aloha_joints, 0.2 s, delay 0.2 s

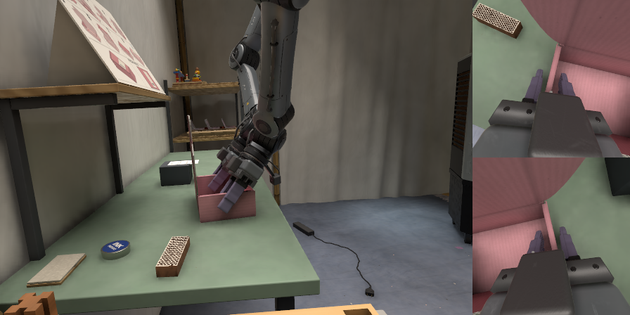R joints 30 18 -116 71 31 -60 88, 356 -101 40, 65 -9 -76, -3 -99 10, 34. L joints 40 14 -129 73 9 -70 123, 346 109 40, 64 16 -75, 13 -99 -10, 34. Torso joints 662. Base. Camera 396 766 268, -13 -98 -17, -99 14 -6
[0.703, 0.240, -2.256, 1.276, 0.155, -1.214, 2.147, 0.36, 0.529, 0.319, -2.028, 1.235, 0.537, -1.049, 1.534, 0.36, 0.662, 0.000, 0.000, 0.000]

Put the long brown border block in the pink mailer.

[0.699, 0.237, -2.255, 1.266, 0.155, -1.209, 2.147, 0.36, 0.526, 0.313, -2.024, 1.225, 0.533, -1.046, 1.535, 0.36, 0.662, 0.000, 0.000, 0.000]
